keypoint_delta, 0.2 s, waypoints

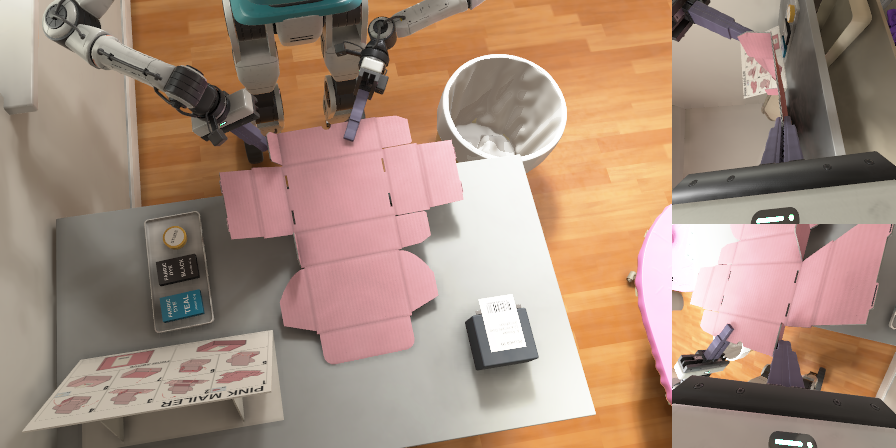R -135 1153 594, 45 89 2, -88 45 -18, 0. L 55 1205 643, -30 21 -93, -5 97 23, 3. Base. Camera 2083, 2 94 33, 100 -2 0

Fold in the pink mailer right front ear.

R561485511451522490448514489 L500500500501496499500505501 B500500500
